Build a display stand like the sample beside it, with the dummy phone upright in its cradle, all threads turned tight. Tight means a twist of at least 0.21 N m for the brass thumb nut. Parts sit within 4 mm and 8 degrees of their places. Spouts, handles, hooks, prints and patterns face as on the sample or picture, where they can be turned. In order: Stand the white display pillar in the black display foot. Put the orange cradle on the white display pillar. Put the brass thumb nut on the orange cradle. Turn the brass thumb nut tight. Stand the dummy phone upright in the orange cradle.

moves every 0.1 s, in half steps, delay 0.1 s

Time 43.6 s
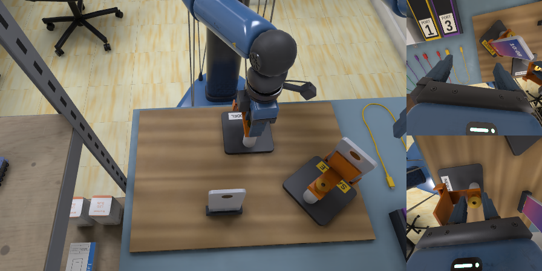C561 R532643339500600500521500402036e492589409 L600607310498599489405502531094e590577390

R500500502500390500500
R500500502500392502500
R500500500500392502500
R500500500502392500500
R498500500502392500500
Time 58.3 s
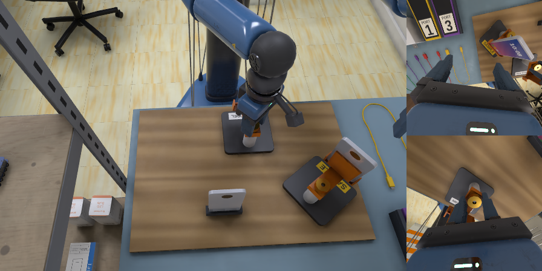C561 R532643339500600500436500423036e492589409 L600607311498599489405502531094e590577390

R500498500500394500500
R500500500500392500500
R500500500500392500500
R500500500500392500500
R500500500500392500500
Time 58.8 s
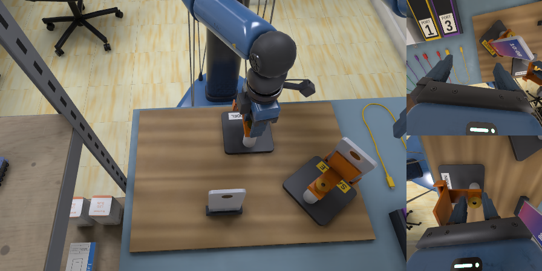C561 R532643339500600500531500405036e492589409 L600607310498599490405502531094e590577390

R500498500500392500500
R500498500500392500500
R500500500500392500500
R500500500500390500500
R498500502500392500500
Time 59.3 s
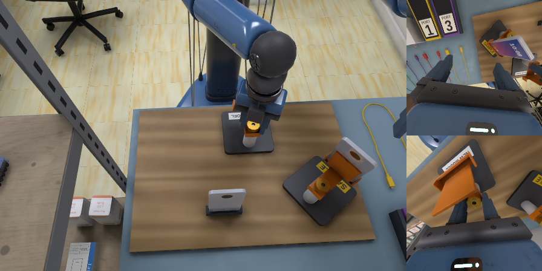C561 R532643339500600500597500477036e492589409 L600607310498599490405502531094e590577390

R500500502500392500500
R500500500500392502500
R500498500500392502500
R500498500502390500500
R500500500502390500500
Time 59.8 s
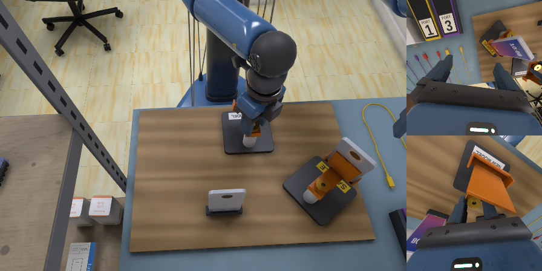C561 R532643339500600500570500572036e492589409 L600607310498599489405502531094e590577390

R500500500500392500500
R500498500500392500500
R500498500500392500500
R500500500500392500500
R500500502500392500500
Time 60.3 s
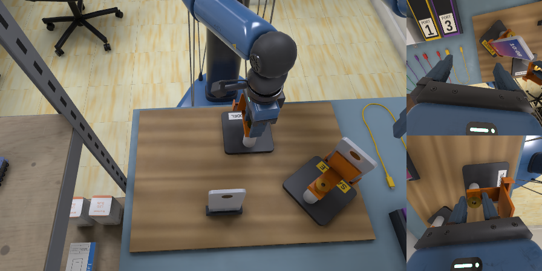C561 R532643339500600500474500597036e492589408 L600607310498599489405502531094e590577390

R500500502500392500500
R500500500500392500500
R500500500500392500500
R500498500500392500500
R500498500500392500500
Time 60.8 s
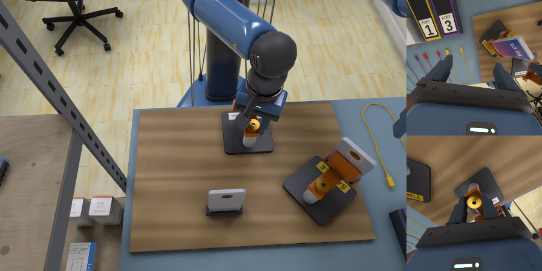C561 R532643339500600500404500528036e492589408 L600607310498599490405502531094e590577390

R500500500500408500500
R500500500500450500500
hold
hold
R500498502500500500485
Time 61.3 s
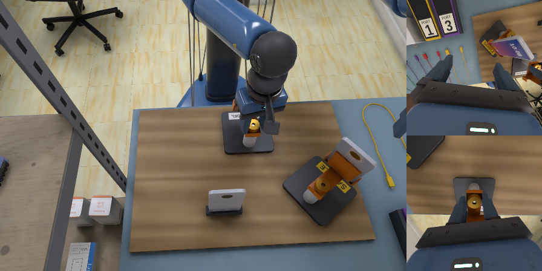C561 R532643339499600500403499476036e492589408 L600607310498599490405502531094e590577390

hold
R498500500
hold
R500500500
hold
R500500500500518500500
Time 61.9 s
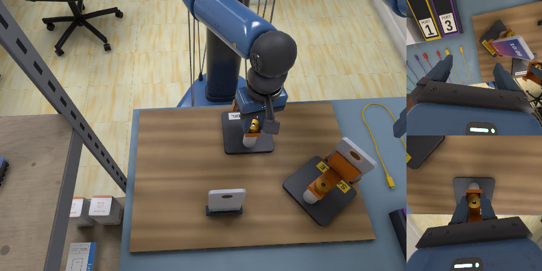C561 R532643339499600500403499475029e492589409 L601607311498599489405502531094e590577390

R500500500500560500500
R500500500500594500500
R500500500500606500500
R500500500500608500500
R500500500500608500500
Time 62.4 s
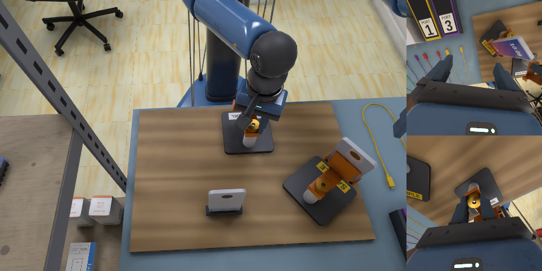C561 R532643339499600500410499544029e492589408 L601607311498599489405502531094e590577390

R500500500498610500500
R498500500498610500500
R498500500500608500500
R498500500500608500500
R498500500500608500500
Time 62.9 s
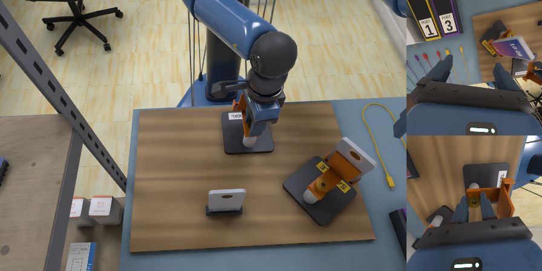C561 R532643339500600500492500600029e492589408 L601607310498599489405502531094e590577390

R498500502498608500500
R498500502498608500500
R498500502500608500500
R498500502500610500500
R498500502500610500500
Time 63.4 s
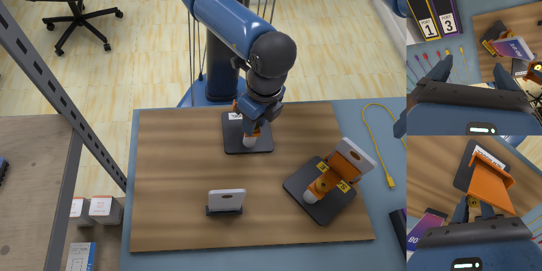C561 R532643339500600500581500559029e492589408 L601607310498599490405502531094e590577390

R500500502500608500500
R500500502500608500500
R500500502500608500500
R500500502500608500500
R500500502500608500500
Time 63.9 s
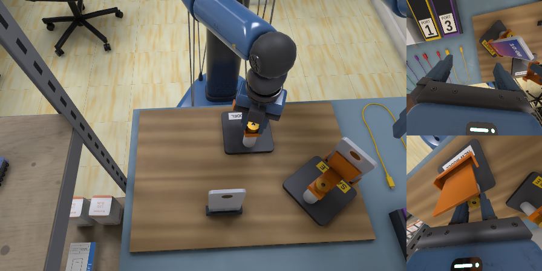C561 R532643339500600500592500461029e492589408 L600607310498599490405502531094e590577390

R500500502500608500500
R500500502500608500500
R500500502500610500500
R500500502500610500500
R500500502500608500500
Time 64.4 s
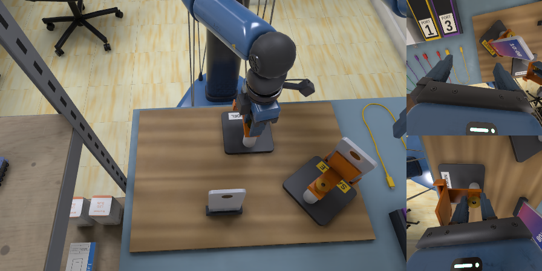C561 R532643339500600500513500401029e492589408 L600607310498599490405502531094e590577390

R500500502500608500500
R500500502500608500500
R500500500500592500500
R500500500500550500500
hold
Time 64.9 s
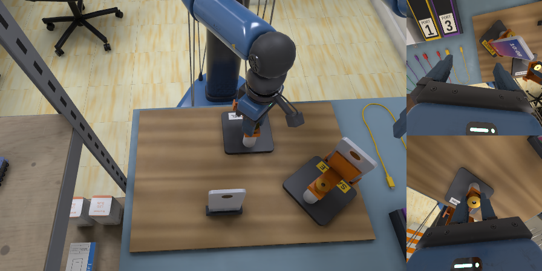C561 R532643339500600500430500429029e492589409 L600607310498599489405502531094e590577390

hold
R500500500500500500510
R500500500500500500507
hold
hold
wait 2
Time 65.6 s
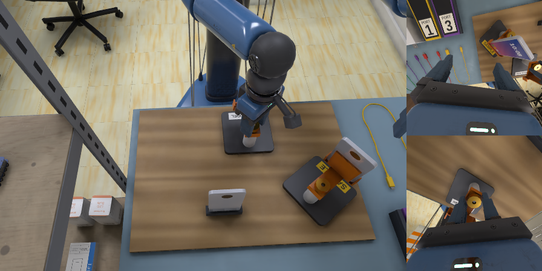C561 R532643339500600500428500431038e492589408 L600607311498599489405502531094e590577390

R500500500500496500500
R500500500500462500500
R500500500500420500500
R500498502500398500500
R500498502500392500500
